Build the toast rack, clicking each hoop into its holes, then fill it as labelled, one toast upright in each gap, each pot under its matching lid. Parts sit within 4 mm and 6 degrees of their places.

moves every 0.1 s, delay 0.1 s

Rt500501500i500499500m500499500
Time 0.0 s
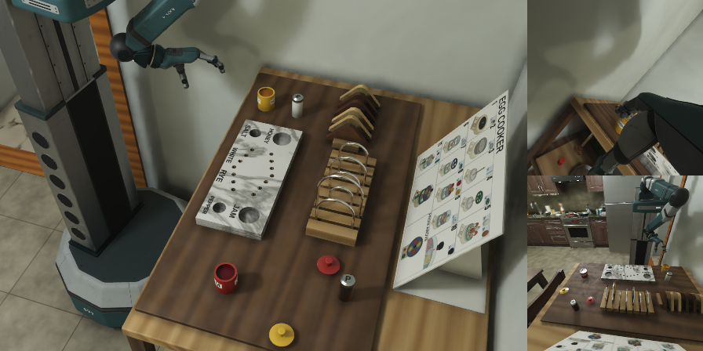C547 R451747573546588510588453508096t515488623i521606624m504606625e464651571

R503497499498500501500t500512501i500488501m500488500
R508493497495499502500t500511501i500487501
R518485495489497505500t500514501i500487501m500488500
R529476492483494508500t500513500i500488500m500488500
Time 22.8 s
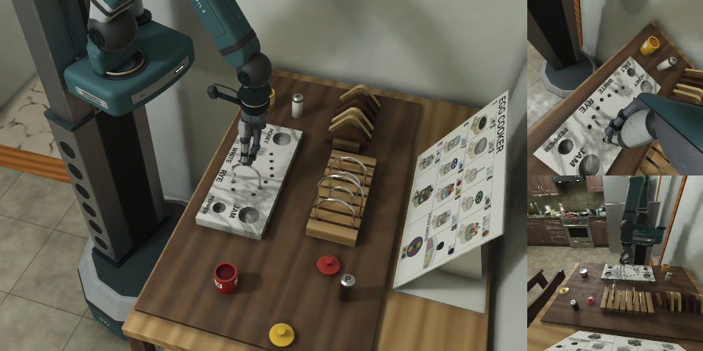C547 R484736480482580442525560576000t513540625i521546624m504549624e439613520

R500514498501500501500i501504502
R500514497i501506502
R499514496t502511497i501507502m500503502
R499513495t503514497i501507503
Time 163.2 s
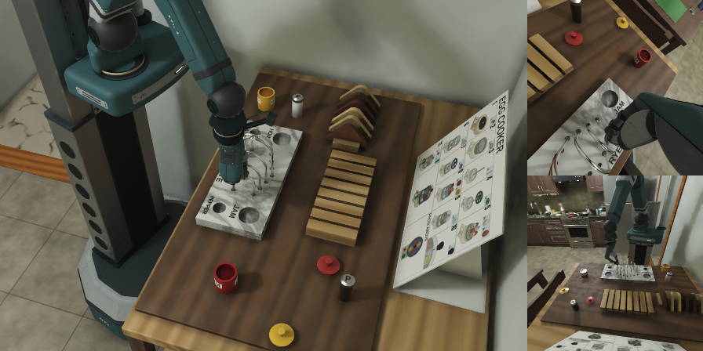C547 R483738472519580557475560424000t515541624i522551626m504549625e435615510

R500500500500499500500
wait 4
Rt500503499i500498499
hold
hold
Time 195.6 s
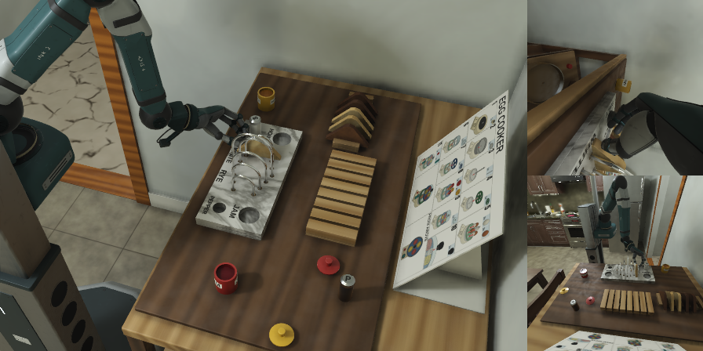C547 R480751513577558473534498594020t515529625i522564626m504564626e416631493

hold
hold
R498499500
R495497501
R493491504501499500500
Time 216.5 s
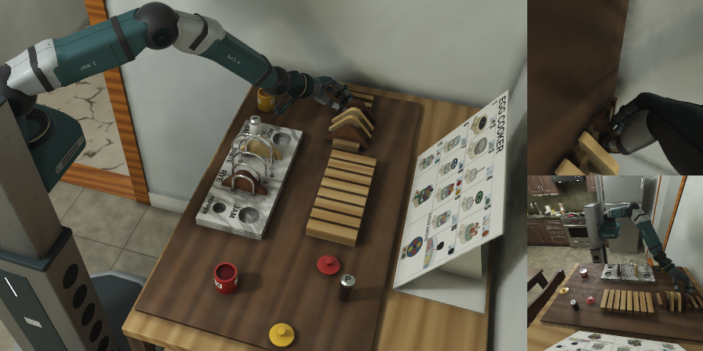C547 R552754548580553471534501594011t515534625i522560625m504560625e438667511

Rt501506498i499498499m501499499
hold
Rt501507498i500496499m500497499
R500497501i500496499
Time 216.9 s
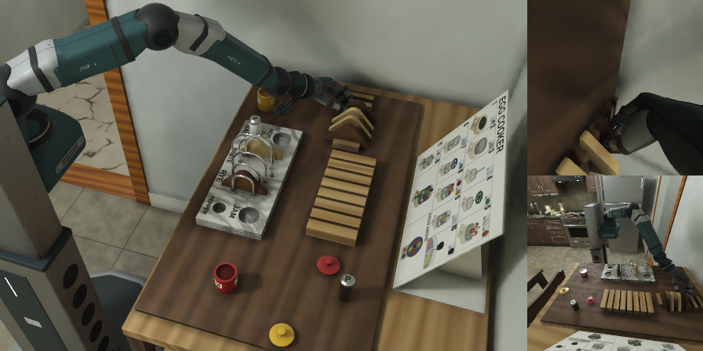C547 R552754548580552470534502594009t515535625i521560625m504560625e438667510

R499493500
R498484499
R496474498
R491464496
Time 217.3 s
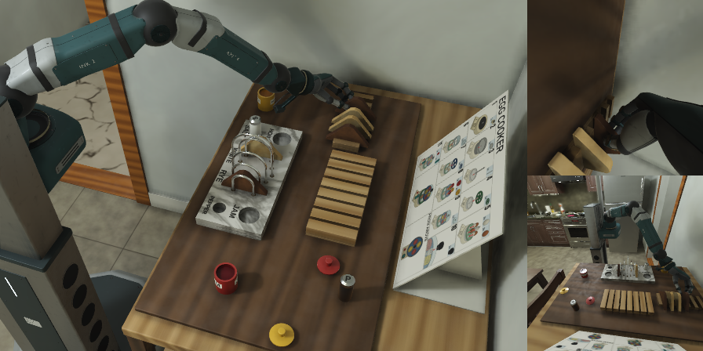C547 R551748547580552470534502594009t515535625i521559626m504559625e437662510

R484460493
R474466488
R465477483
R457488479
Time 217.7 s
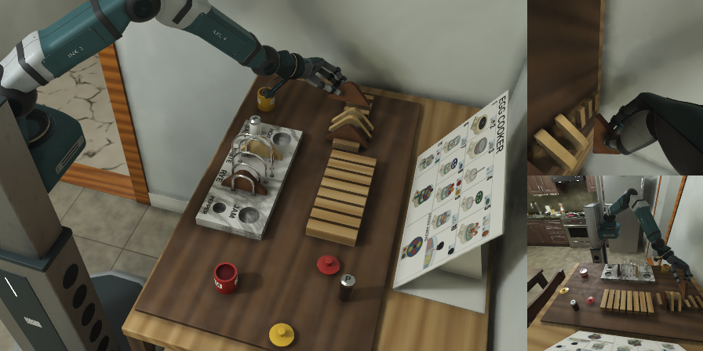C547 R540734543580552470534502594009t515535625i521559626m504559625e429644507

R452494477
R451495477499500499500
R455495478
R467495483
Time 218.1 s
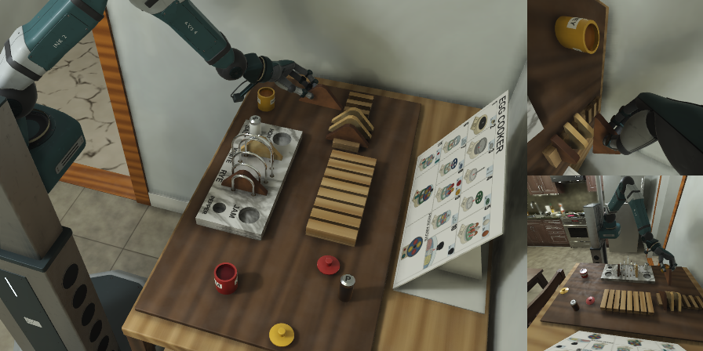C547 R522732535581551470534502594009t515535625i521559626m504559625e422633504

R480496489
R492498494
R498499498
R500500499
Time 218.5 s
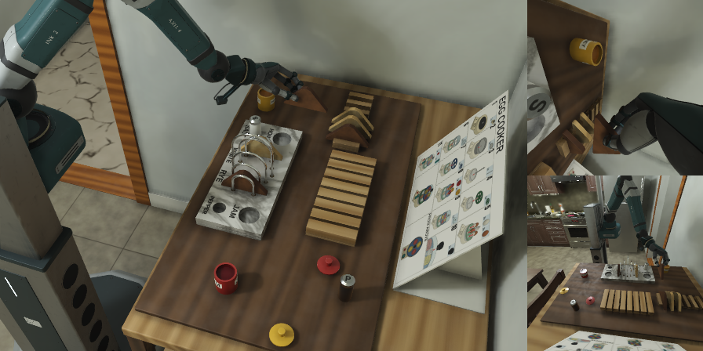C547 R515730531580551470534502594009t515535625i521559626m504559625e417627502

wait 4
R501500499500500500500
hold
R500500500
hold
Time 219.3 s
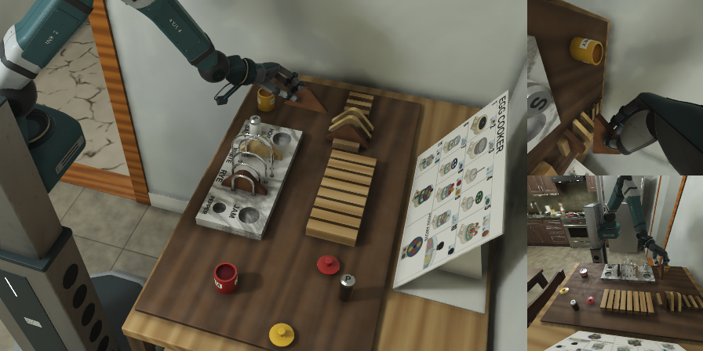C547 R515730531580551469534502594009t515535625i521559626m504559625e417627502

hold
B496500499
B484500499
B468500500
B454500501
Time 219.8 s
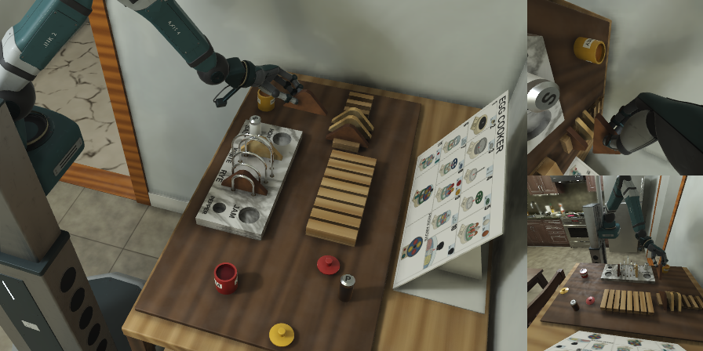C547 R513730525580551469535503594009t515535625i521559626m504559625e415627495

B447500501
B449500501
B457500501
B471500500
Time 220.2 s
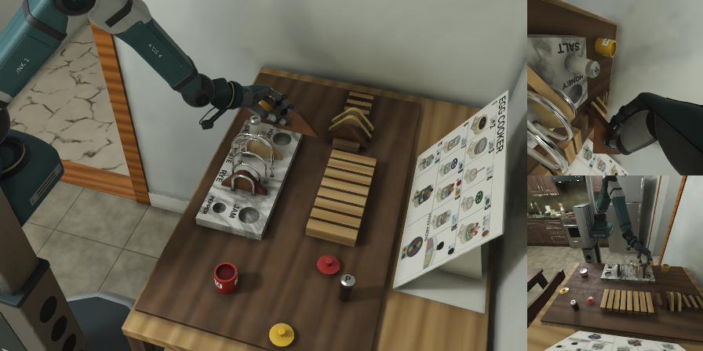C547 R506730505580551469534502594009t515535625i521559626m504559625e409627475

B487500500
hold
hold
hold
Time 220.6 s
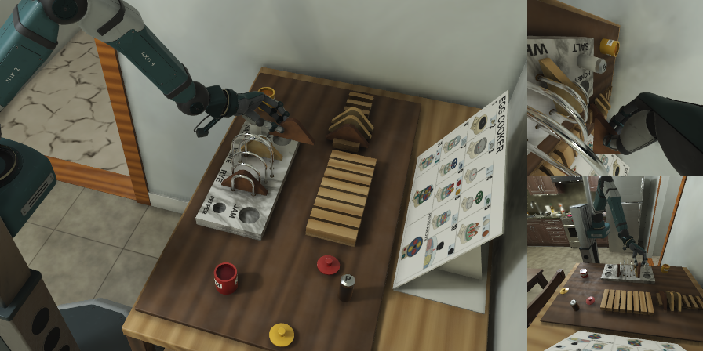C547 R505730503580551469534502594009t515535625i521559626m504559625e407627473

hold
hold
hold
hold
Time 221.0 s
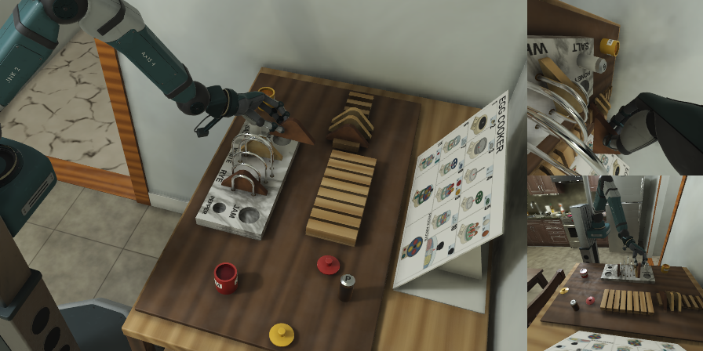C547 R505730502580551469534502594009t515535625i521559626m504559625e408627472

hold
R498496499
R495490498
R490480496
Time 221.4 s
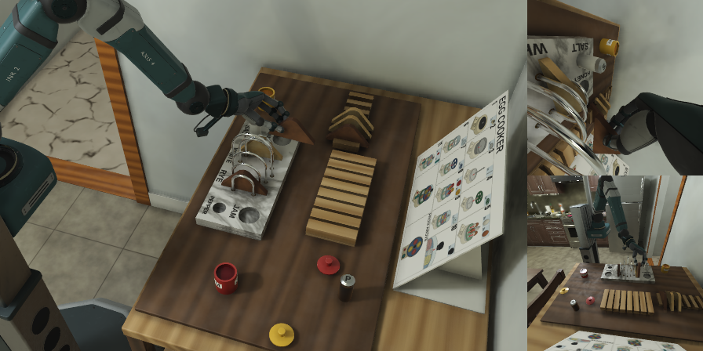C547 R505729502580551469534502594009t515535625i521559626m504559625e407627472

R486471494
R481465491
R476463489
R471468486
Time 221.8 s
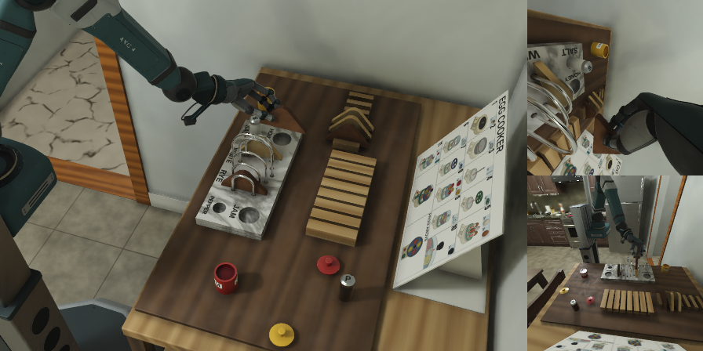C547 R496715498580551469535502594009t515535625i521559626m504559625e394615467

R467477484499500500500
R463493483
R462507482
R465519483500501500500
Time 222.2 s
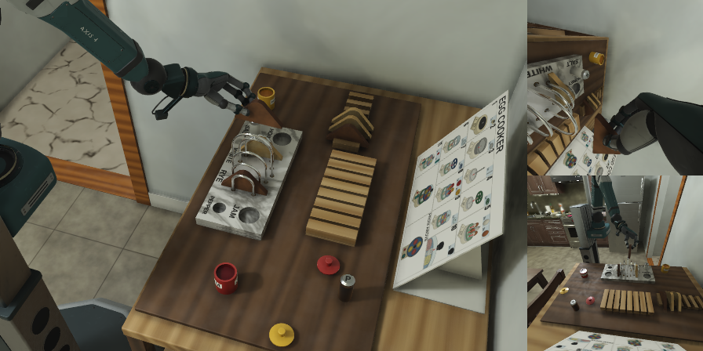C547 R483709493580551469534503594009t515535625i521559626m504559625e383609463

R469527485
R475529488
R482525491499500500500
R490518494
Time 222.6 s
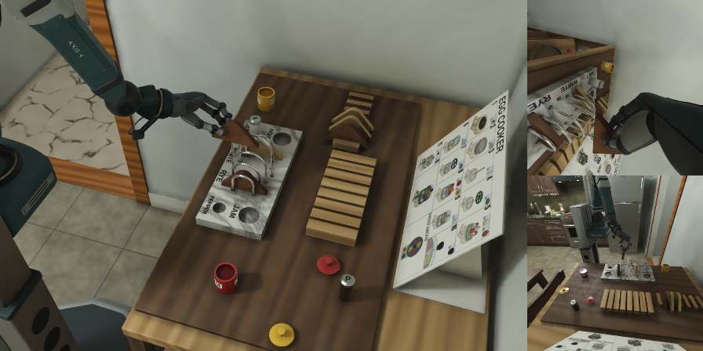C547 R470721487580550468535503594009t515535625i521559626m504559625e385610463

R495511497
hold
hold
hold
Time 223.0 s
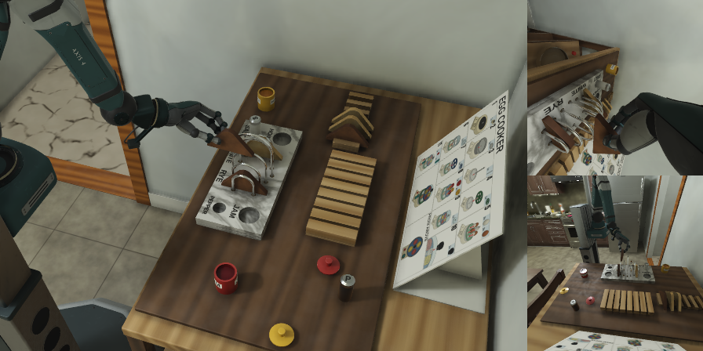C547 R469724486580550468535504594009t515535625i521559626m504559625e387611464

hold
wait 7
R500502501499499498500
R500506502498498496500
R500513502497498495500
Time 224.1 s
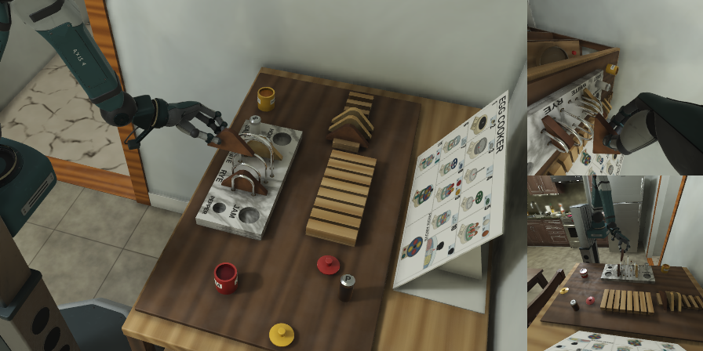C547 R469725486582548468534504594009t515535625i521559626m504559625e389612465

R501519502497498496500
R500524501
R500526501
R500527500
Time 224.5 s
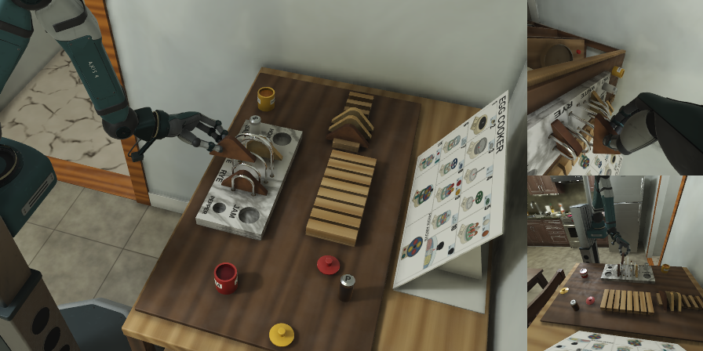C547 R469734487584544469532505595009t515535625i521559626m504559625e400620469

R500527500
R500525500
R500522501
R500517501
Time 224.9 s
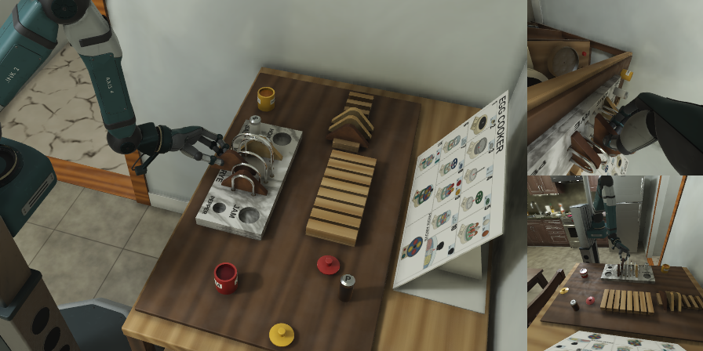C547 R469744487584544469532505595009t515535625i521559626m504559625e407627472

R500513500
R500508500
R499505500
hold
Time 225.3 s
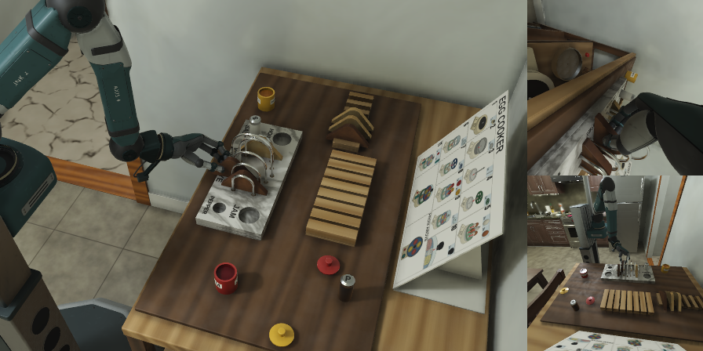C547 R469749487584544469532505595009t515535625i521559626m504559625e412633474

R500501500
R500501500500500500500
hold
Rt501504499i500497499
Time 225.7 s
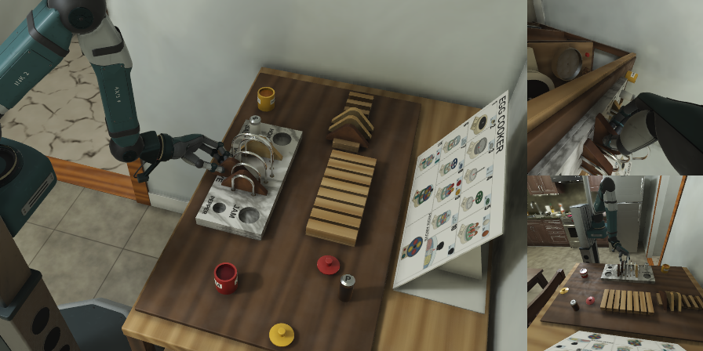C547 R469749487584544469532505595009t515535625i521559626m504559625e413633474

R499500501t500501500i500499500m500499500
Rt500499500i500501500m500501500
R499500500t500497500i500503500m500504500
Rt500495500i500505500m500506500
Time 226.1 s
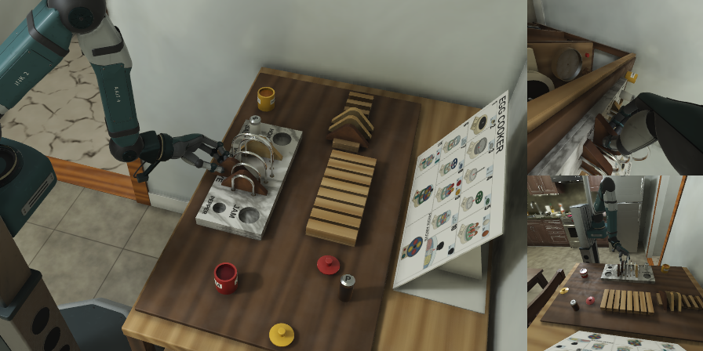C547 R469749487584544469532505595011t515534625i521560626m504560626e413633474

R498498500t501495500i500505500m500504500
R496496501501500500500t500497500i500503500
R491492503501499500500
R487491503502499499500
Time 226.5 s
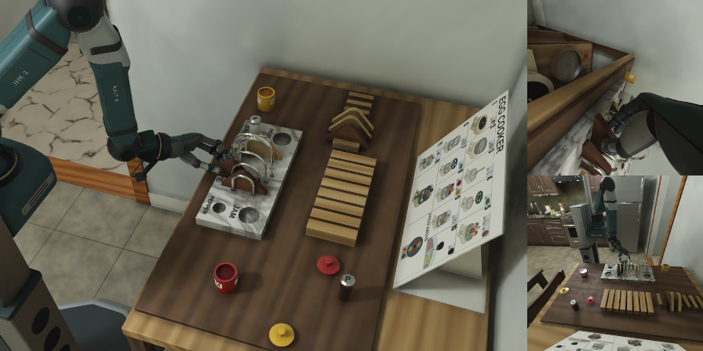C547 R467747488584544470532504595021t515529625i521565626m504564625e411631474

R485497501503499497500i500499500
R486505499503499494500
R486512497503500492500
R486514495504500491500
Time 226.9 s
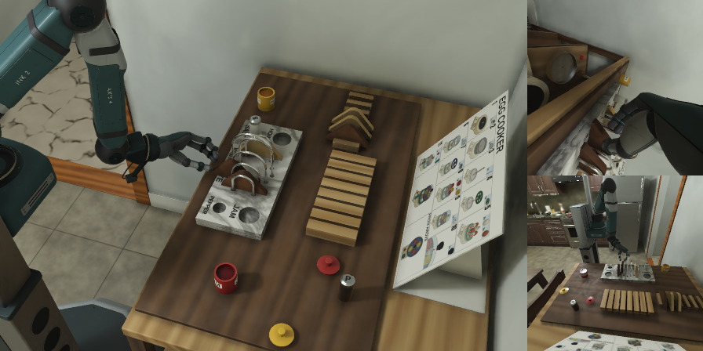C547 R461748487588539473531498595020t515529625i521564626m504564625e415637477

R488512495503500493500
R492509497502500495500
R496505498501500497500
hold
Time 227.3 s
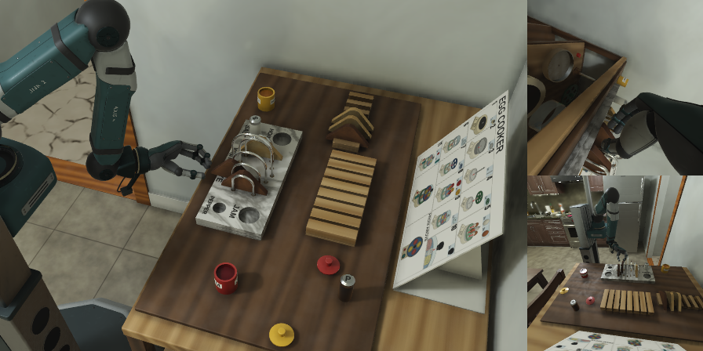C547 R457752486591533474530492595020t515529625i521564626m504564625e421647479

hold
hold
R502500499
R505500497499501499500
R509500495498501499500
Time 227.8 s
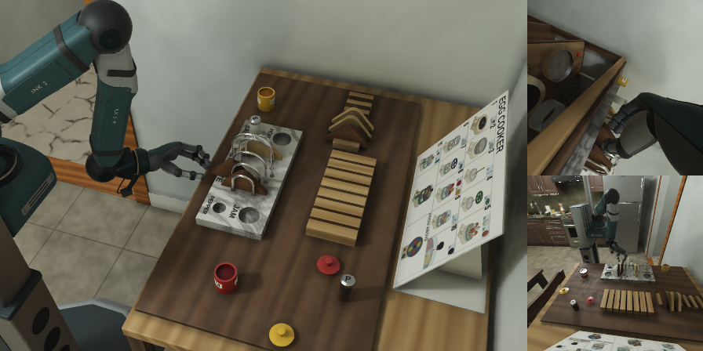C547 R458752486591533474531492595020t515529625i521564626m504564625e421647479

R512500494498502499500
R514500494497502499500
R515500494497502499500
R515500495498502500500
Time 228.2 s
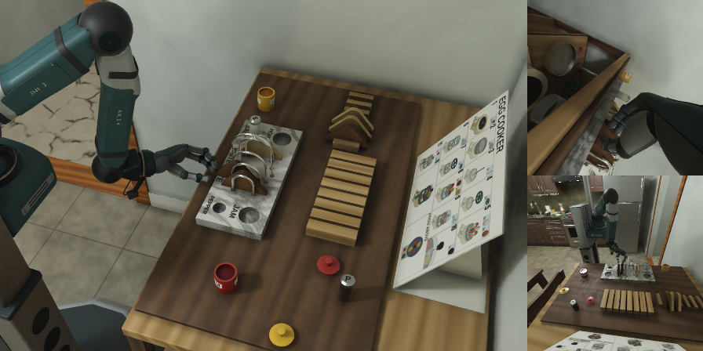C547 R463752483591530470533495594020t515529625i521564626m504564625e422647476

R512500496499502500500
R509500497499501500500
R505500498
hold
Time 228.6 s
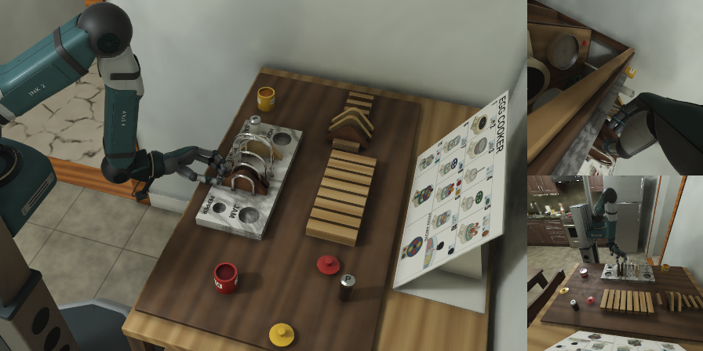C547 R468752482590529468535497594020t515529625i521564626m504564625e422646474

R501500500
hold
hold
R497498501
R495496502
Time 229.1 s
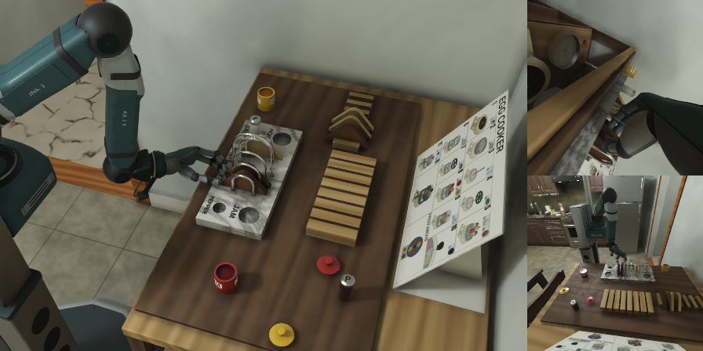C547 R468752481590529467535497594020t515529625i521564626m504564625e422646474

R492490504501499500500
R490482506502499501500
R494471508502498502500
R500461510502498502500
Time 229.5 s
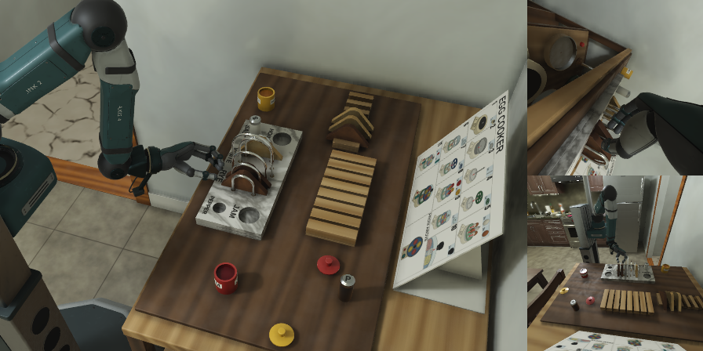C547 R464747484590531470533495594020t515529625i521564626m504564625e416637474

R508454511502499503500
R515452512501499503500
R522457516501499503500
R527465519501499503500
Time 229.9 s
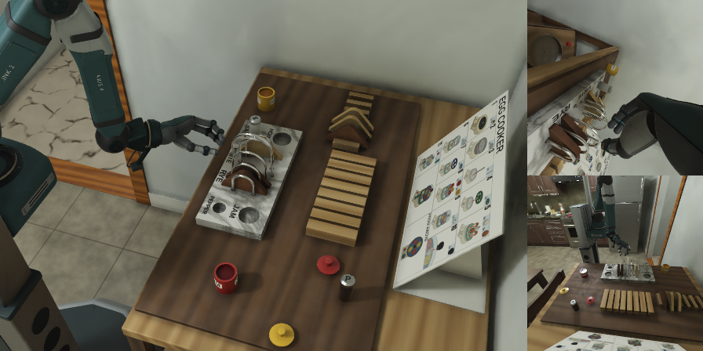C547 R468730488590535472532495595020t515529625i521564626m504564625e402622470

R533477524501499504500
R538486528502498504500
R542494531502498504500
R544498532502498504500
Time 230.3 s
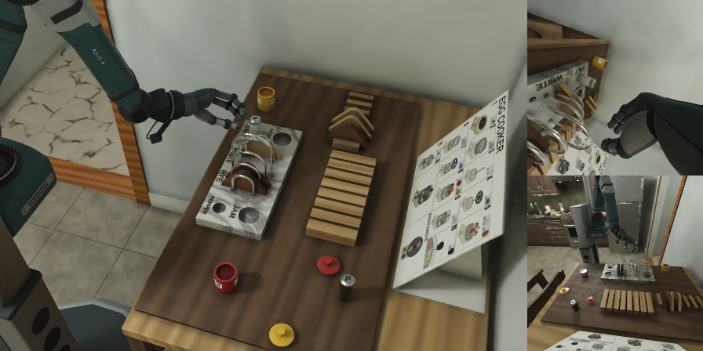C547 R484719499588540474530494595020t515529625i521564626m504564625e395617470

R545499533501499503500
R545499534501498503500
R545500534501499503500
R544500534501499504500
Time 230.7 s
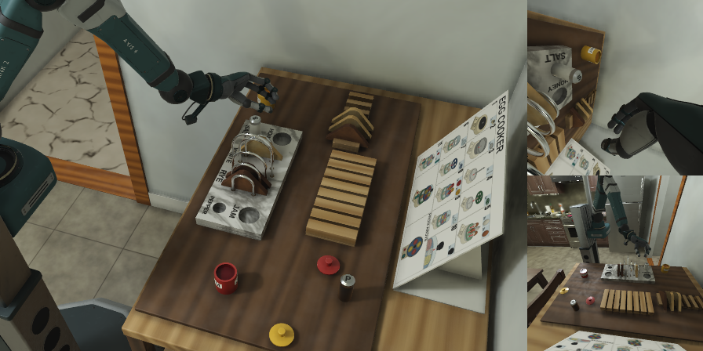C547 R503718512586545477529495596020t515529625i521564626m504564625e403624475

R544500534501499503500
R544501534501499503500
R543504533501499503500
R540508531501499503500
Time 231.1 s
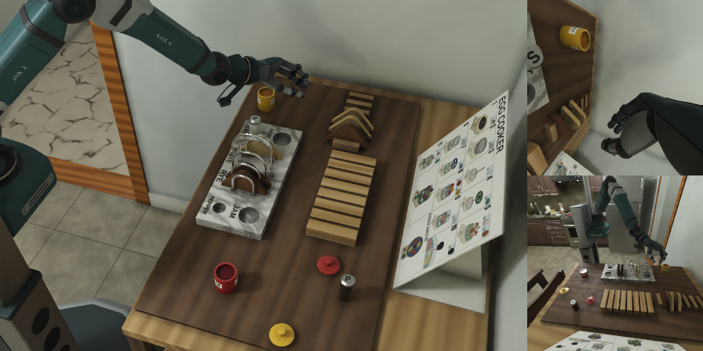C547 R522719526584550478528495596020t515529625i521564626m504564625e412636480

R534518527501499503500
R529529523500499503500
R523541519500500502500
R518548515500500502500
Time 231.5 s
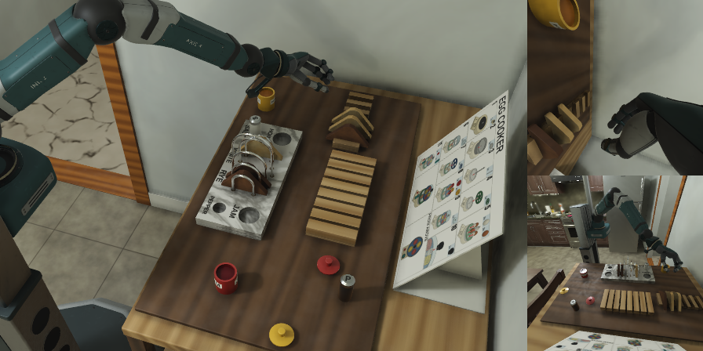C547 R537727536581554478528496596020t515529625i521564626m504564625e421653486

R514547512500500502500
R512541511500500502500
R508530508
R504518505
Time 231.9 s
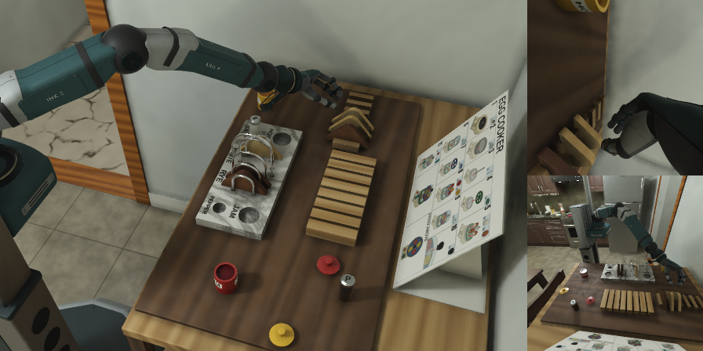C547 R542744540579557478528497596020t515529625i521564626m504564625e426668489

R501507502
R500502501
hold
hold
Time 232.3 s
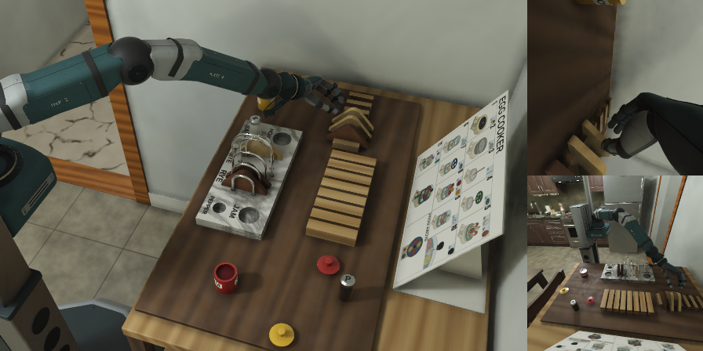C547 R543748541579557478528497596020t515529625i521564626m504564625e427674489

hold
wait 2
R502502499
R504505499499500501500
R507508498
